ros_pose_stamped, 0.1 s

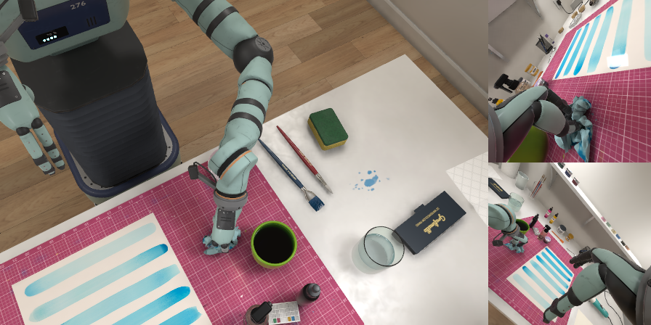R 527 -114 1091, 0 0 -100, 100 0 0, 81, tips 13 -10 103, 18 89 104, 3 90 105. L 701 75 766, 0 0 -100, -82 57 0, 0, tips 12 -27 105, 18 -39 105, 3 -40 105. Camera 899 -40 1579, -36 28 -89, 52 85 5
right_pose: {position: {x: 0.5270, y: -0.1140, z: 1.0910}, orientation: {x: -0.707, y: -0.707, z: 0.001, w: 0.000}}
right_gripper: {position: 0.0806}
right_thumb: {thumb_x: 0.0126, thumb_y: -0.0103, thumb_z: 0.1033}
right_index: {index_x: 0.0178, index_y: 0.0890, index_z: 0.1043}
right_middle: {middle_x: 0.0034, middle_y: 0.0896, middle_z: 0.1053}
left_pose: {position: {x: 0.7011, y: 0.0746, z: 0.7659}, orientation: {x: -0.461, y: 0.887, z: 0.002, w: 0.001}}
left_gripper: {position: 0.0000}
left_thumb: {thumb_x: 0.0122, thumb_y: -0.0273, thumb_z: 0.1049}
left_index: {index_x: 0.0178, index_y: -0.0391, index_z: 0.1045}
left_middle: {middle_x: 0.0033, middle_y: -0.0400, middle_z: 0.1050}

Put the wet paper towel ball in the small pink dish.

right_pose: {position: {x: 0.5278, y: -0.1141, z: 1.0905}, orientation: {x: -0.707, y: -0.707, z: 0.001, w: 0.000}}
left_pose: {position: {x: 0.7007, y: 0.0756, z: 0.7718}, orientation: {x: -0.462, y: 0.887, z: 0.002, w: 0.001}}
left_thumb: {thumb_x: 0.0132, thumb_y: -0.0338, thumb_z: 0.1036}
left_index: {index_x: 0.0176, index_y: -0.0374, index_z: 0.1041}
left_middle: {middle_x: 0.0033, middle_y: -0.0379, middle_z: 0.1040}
